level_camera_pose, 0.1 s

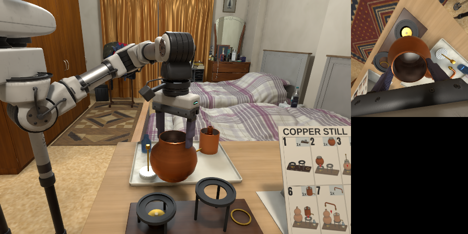R 4 235 481, 1 100 1, -82 0 57, 79. Base. Camera 477, 1 34 94, 100 -3 0
R501559370501600501418500557079 B500500500

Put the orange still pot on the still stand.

R494563361501600500416501554069
